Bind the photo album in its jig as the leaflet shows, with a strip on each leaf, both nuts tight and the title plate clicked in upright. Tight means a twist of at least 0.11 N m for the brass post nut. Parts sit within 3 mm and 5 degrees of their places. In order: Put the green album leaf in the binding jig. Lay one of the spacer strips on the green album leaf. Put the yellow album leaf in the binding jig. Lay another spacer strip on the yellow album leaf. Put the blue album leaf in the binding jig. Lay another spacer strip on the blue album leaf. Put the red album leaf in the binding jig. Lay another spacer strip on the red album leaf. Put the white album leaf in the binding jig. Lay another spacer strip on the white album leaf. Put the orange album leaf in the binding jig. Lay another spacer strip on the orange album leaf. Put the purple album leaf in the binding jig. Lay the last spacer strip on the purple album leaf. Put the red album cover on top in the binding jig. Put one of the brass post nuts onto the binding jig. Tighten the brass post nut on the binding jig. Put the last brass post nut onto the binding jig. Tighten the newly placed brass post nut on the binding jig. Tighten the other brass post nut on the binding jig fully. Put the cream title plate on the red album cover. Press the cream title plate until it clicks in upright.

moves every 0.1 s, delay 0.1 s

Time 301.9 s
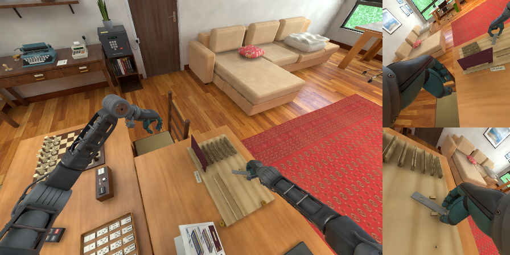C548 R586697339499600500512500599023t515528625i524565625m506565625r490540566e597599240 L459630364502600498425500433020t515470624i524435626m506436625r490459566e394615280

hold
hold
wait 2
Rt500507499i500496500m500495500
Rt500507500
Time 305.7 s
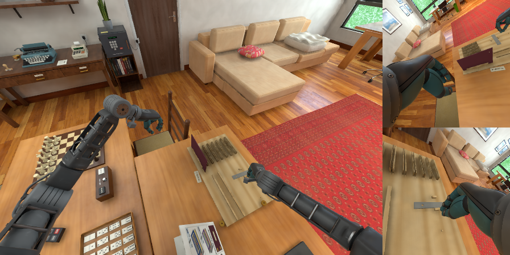C548 R581686330499600501523500597000t515543624i524551625m506553625r490540565e608593233 L460631364502600498425500433020t515470624i524435626m506436625r490459566e395616280

R486504509500484500500r500500497
R486504509499483500500
R486504510500484500500r500501498
R489505509500486499500
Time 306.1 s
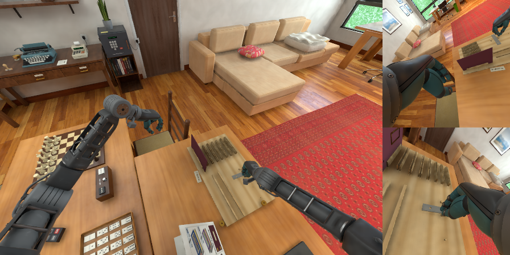C548 R575688334499600500500500600000t515544624i524551626m506553625r490540561e605592237 L460631364502600498425500433020t515470624i524435626m506436625r490459566e395616280

R492508505500490499500
R495507503500494500500
R499507501
R499504501500499500500
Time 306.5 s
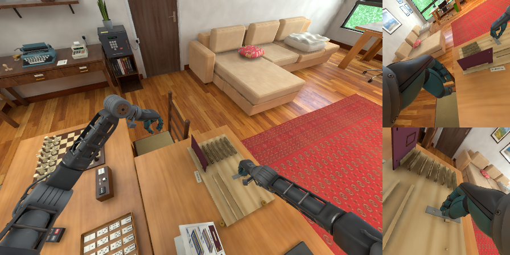C548 R572691336500600500487500599000t515544624i524551626m506553625r490541561e601592241 L460631364502600498425500433020t515470624i524435626m506436625r490459566e395616280

hold
hold
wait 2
R500501500
R501502501500499501500
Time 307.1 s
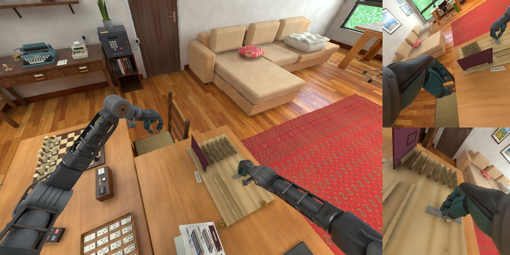C548 R572692336500600500487500599000t515544624i524551626m506553625r490541561e600593241 L460631364502600498425500433020t515470624i524435626m506436625r490459566e395616280

R501503501
R502504502500499501500
R501505502500499501500
R501505501500499501500
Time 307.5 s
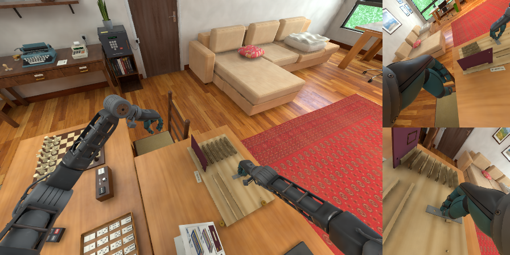C548 R573693336499600500485500599000t515544624i524551626m506553625r490541561e599594242 L460631364502600498425500433020t515470624i524435626m506436625r490459566e395616280

R500505500
R500506500
R499506500
R500505500
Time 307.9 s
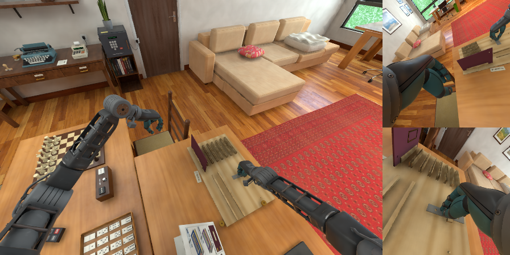C548 R573695337498600500484500599000t515544624i524551626m506553625r490541561e598595242 L460631364502600498425500433020t515470624i524435626m506436625r490459566e395616280

R500503500
R500500499t501508497i499496498m500497498
R500500499t501509497r500501498
Ri498495498
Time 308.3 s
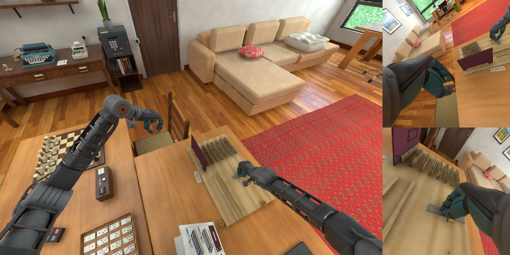C548 R572696337498600500484500599000t515544624i524551625m507553625r490541561e597596242 L460631364502600498425500433020t515470624i524435626m506436625r490459566e395616280

Rr500501497
Rm499497499
Rr500501498
Rt501505499i499496499m500498500r500501498
R498501500499501500500t501503499i499497499m500499500r499500500
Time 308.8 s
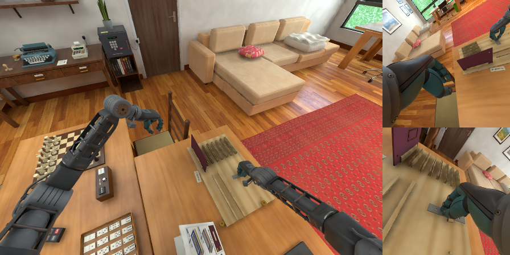C548 R573696337498600500485500599000t514545624i524551625m506553625r490543557e597596242 L460631364502600498425500433020t515470624i524435626m506436625r490459566e395616280

R495501500499503500500t501505498m500498499r500499502
R492502500500505500500t501508497i499495498m500497498
R491502500500505500500r500499500
R490502500500506500500r500500498
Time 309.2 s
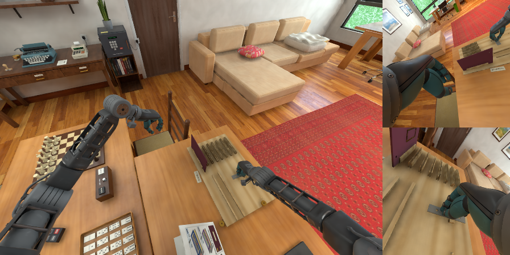C548 R571696337498600499488500599000t514544624i524550625m506553625r490542558e597596242 L460631364502600498425500433020t515470624i524435626m506436625r490459566e395616280

R489502500500506500500r500501498
R489502500500506500500
R489502500500506500500
R489501500500506501500
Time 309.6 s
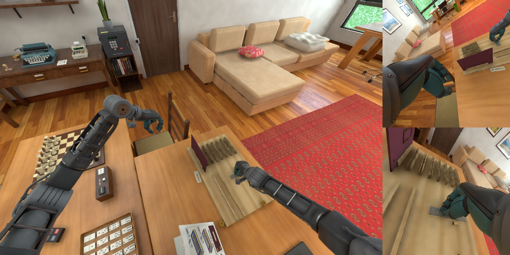C548 R568696337498600500497500600000t514544624i524550625m507553625r490543556e596597243 L460631364502600498425500433020t515470624i524435626m506436625r490459566e395616280

R490502500500505501500
R493502500500504500500
R495502500
R497502500500501500500t502506498
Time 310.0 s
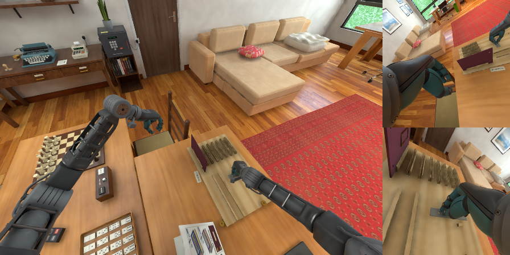C548 R564696337498600500504500600000t514544624i524550625m507553625r490543556e594599243 L460631364502600498425500433020t515470624i524435626m506436625r490459566e395616280

Rr500499501
R499502499
Rr500499502
R499501499
R499499499
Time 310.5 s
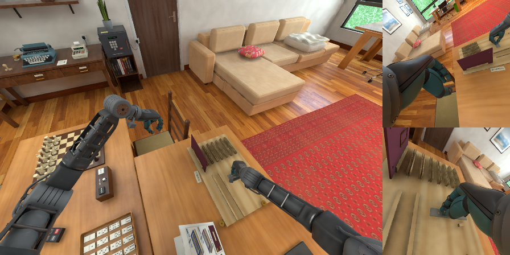C548 R564696338498600500505500600000t514544624i524550625m507553625r490542557e594599243 L460631364502600498425500433020t515470624i524435626m506436625r490459566e395616280

R500497499500498500500t501505498i499498499m499498499
R503494500500494499500t501497500i500504500m500504500r500499503
R505493501500490499500t501488500i500511500m500510500r500498506
R505494501500488499500t501485501i500513501m500512501r500498507
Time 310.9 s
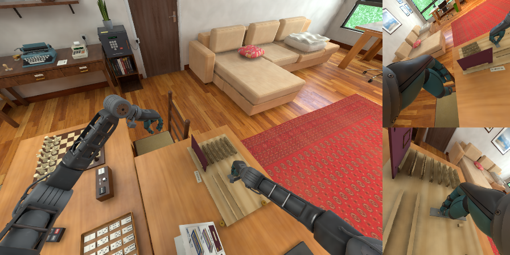C548 R564695337498600500502500600000t514544624i524551625m506554624r490542559e595598243 L460631364502600498425500433020t515470624i524435626m506436625r490459566e395616280

R504497500500489499500i500511500
R502498500500493499500
R501500500
R500500500500499500500i500501500
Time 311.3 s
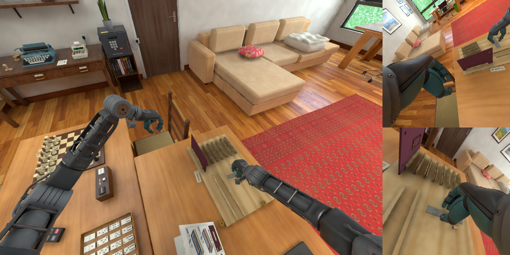C548 R565693337500600500487500599020t515530625i524564625m506565625r490540566e596594244 L460631364502600498425500433020t515470624i524435626m506436625r490459566e395616280

hold
hold
hold
hold
R502500501500498500500
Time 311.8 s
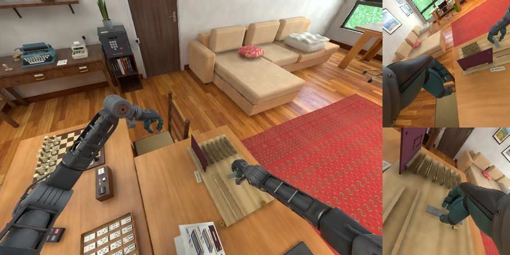C548 R565693337500600500486500599021t515529625i524565625m506566625r490540566e596594244 L460631364502600498425500433020t515470624i524435626m506436625r490459566e395616280

R503500501500497500500
R504501501500496500500
R505501500500495500500
R505500500500496500500
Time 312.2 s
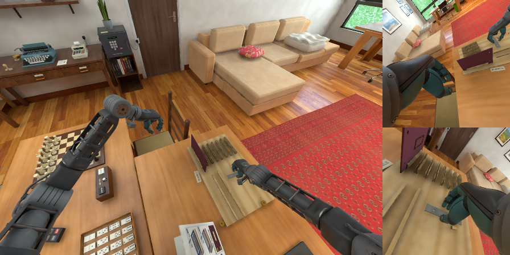C548 R567694338500600500482500598021t515529625i524565625m506566625r490540566e596594244 L460631364502600498425500433020t515470624i524435626m506436625r490459566e395616280

R504500501500497500500
hold
hold
hold
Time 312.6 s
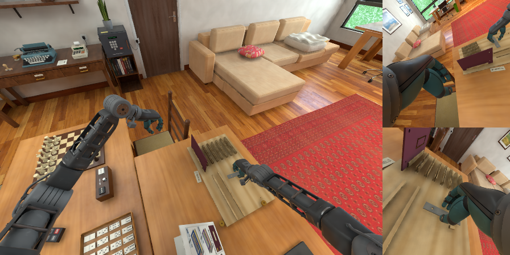C548 R568694338500600500478500597021t515529625i524565625m506566625r490540566e596594244 L460631364502600498425500433020t515470624i524435626m506436625r490459566e395616280

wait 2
R501501500
R502502500500499500500
R501503500
R500504500
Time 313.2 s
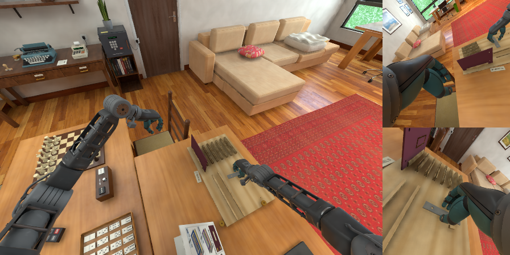C548 R568694338500600500477500597021t515529625i524565625m506566625r490540566e596595244 L460631364502600498425500433020t515470624i524435626m506436625r490459566e395616280

R500505500
R500506500
R500506500
R500505500
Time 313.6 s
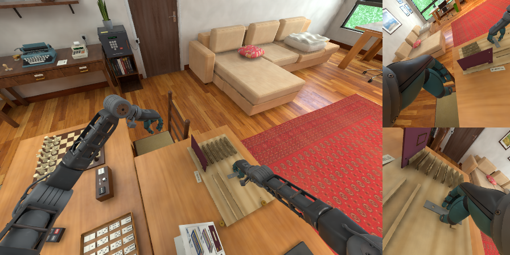C548 R568696338500600500477500597021t515529625i524565625m506566625r490540566e595596244 L460631364502600498425500433020t515470624i524435626m506436625r490459566e395616280

R500503500
R500500499
Rt499500499
R500500500t499500499
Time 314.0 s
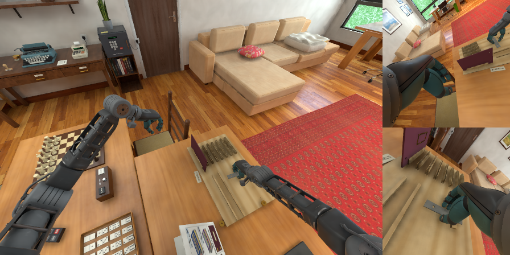C548 R568696338500600499477500597022t516528625i524565625m506566625r490540566e594597244 L460631364502600498425500433020t515470624i524435626m506436625r490459566e395616280

hold
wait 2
R500499500
hold
hold
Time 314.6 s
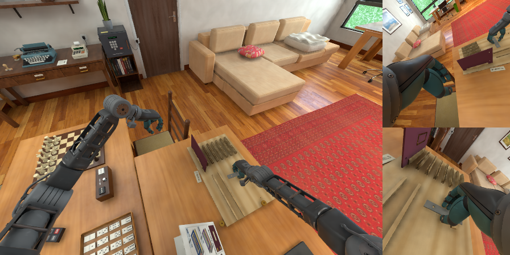C548 R568696338500600500477500597022t515528624i524565625m506566625r490540566e594597244 L460631364502600498425500433020t515470624i524435626m506436625r490459566e395616280

Rt500504501i500495500m500495500
hold
Rt500504500i500495500m500494500
Rt500506500i500495500m500494500
Rt500506500i500495500m500495500
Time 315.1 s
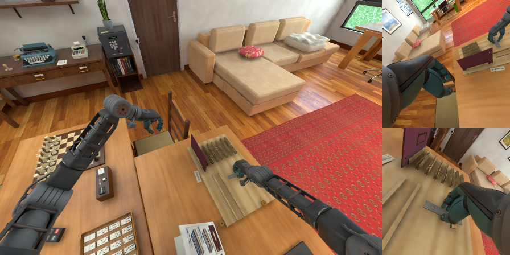C548 R568696338500600500477500597013t515532625i524560625m506561626r490540566e595597244 L460631364502600498425500433020t515470624i524435626m506436625r490459566e395616280

Ri500495500m500494500
Rt500502500i500494500m500498500
Rt500501499i500495500m500499499
Rt501507498i499499499m500496498
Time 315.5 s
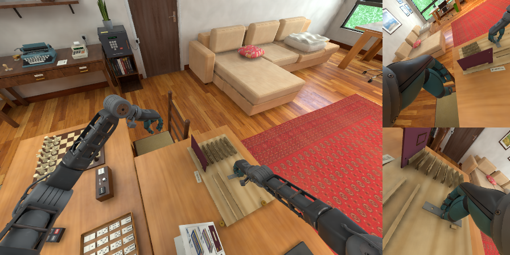C548 R568696338500600500477500597006t515535625i524554626m506557627r490540566e595596244 L460631364502600498425500433020t515470624i524435626m506436625r490459566e395616280

Rt501510497i499499498m500495497r500500497
Rm500495498
Rr500500497
Rr500500497
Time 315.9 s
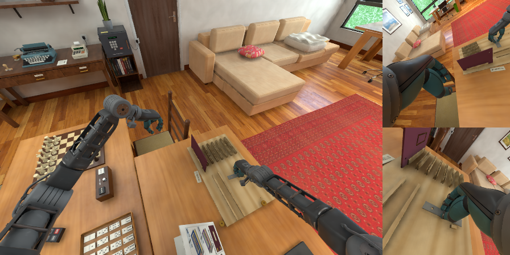C548 R568696338500600500477500597005t515535625i524554625m507557626r490540563e595596244 L460631364502600498425500433020t515470624i524435626m506436625r490459566e395616280

hold
hold
R500499500r500501498
R500498500
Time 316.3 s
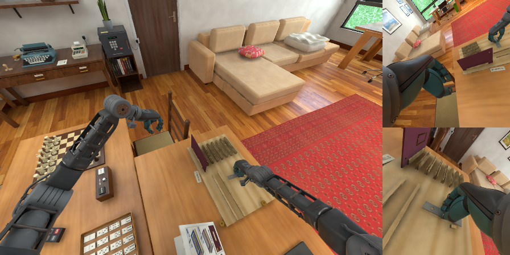C548 R568696338500600500477500597004t515535625i523552624m507558626r490540561e595596244 L460631364502600498425500433020t515470624i524435626m506436625r490459566e395616280

R500494500
R500489499501501500500t500508498r500501499
R502484497501503500500
R503481493500505500500
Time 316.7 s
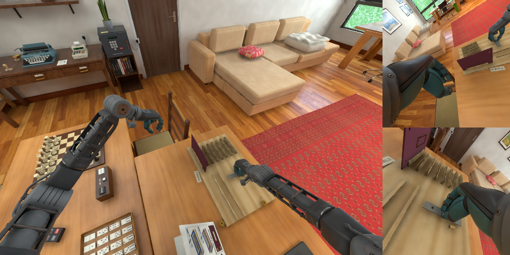C548 R568694338500600500477500597004t515537625i523552624m507559627r490541559e596594244 L460631364502600498425500433020t515470624i524435626m506436625r490459566e395616280

R505480486499509500500
R508480479499513500500 L501500500
R510481474500517500500 L505502500500501500500
R512481473500519500500 L511505500500502500500
